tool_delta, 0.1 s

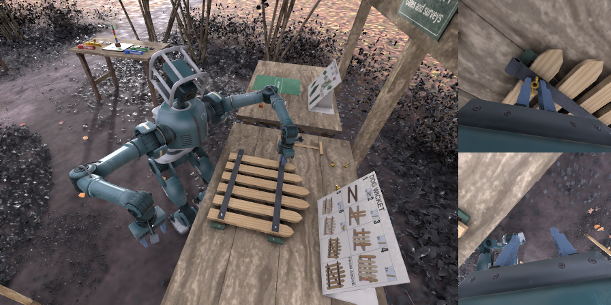R -255 780 384, -1 100 0, -70 0 -71, 64. L 313 862 859, 0 100 0, 19 0 -98, 16. Base. Camera 922, 1 68 73, 100 -2 0

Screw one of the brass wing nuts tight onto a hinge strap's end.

L500500503500500513484 B500500500
